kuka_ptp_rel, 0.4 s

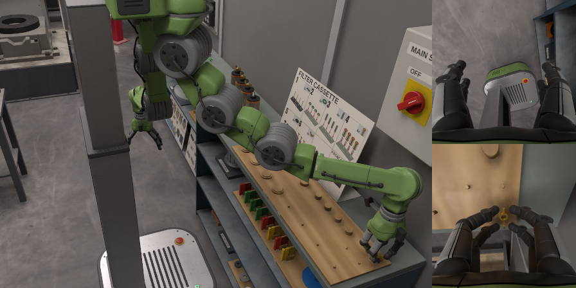R joints 40 35 16 40 148 107 106, 524 -551 794, 6 0 -100, 100 1 6, 16, tips 18 -15 147, 18 17 146, -18 15 147, -18 -16 146. L joints 92 -10 -10 98 28 -93 94, 74 432 607, 0 0 -100, 93 -36 0, 126, tips 18 74 147, 18 -74 147, -18 -74 147, -18 74 147. Torso joints 709. Base. Camera -168 -1030 1622, 31 76 -57, 93 -36 3

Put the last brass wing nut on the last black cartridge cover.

R: PTP_REL {A1 0.04, A2 0.08, A3 -0.10, A4 -0.09, A5 0.07, A6 -0.16, A7 0.03}
R: GRIP(7.9)
R: SET_thumb({thumb_x 0.0, thumb_y 5.1, thumb_z 0.3})
R: SET_index({index_x 0.0, index_y -5.4, index_z 0.3})
R: SET_middle({middle_x 0.0, middle_y -6.0, middle_z 0.1})
R: SET_ring({ring_x 0.0, ring_y 6.1, ring_z 0.3})
